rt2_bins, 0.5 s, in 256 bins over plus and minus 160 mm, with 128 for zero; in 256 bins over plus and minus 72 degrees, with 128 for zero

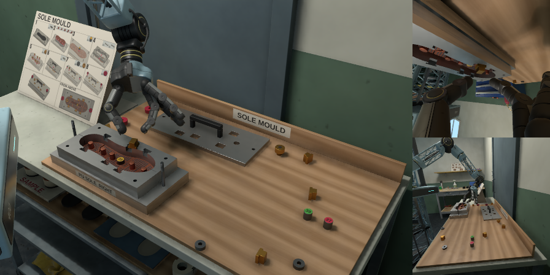R 436 344 129, -17 -71 -68, 97 -23 0, 35, tips 0 -30 176, 30 125 157, 0 28 178, -30 125 157. Base. Camera 314 -640 729, 26 79 -55, 95 -32 0

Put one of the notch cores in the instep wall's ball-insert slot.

0 134 131 121 107 134 100 198 128 128 128 128 128 128 128 128 128 128 128 128 128 128 128
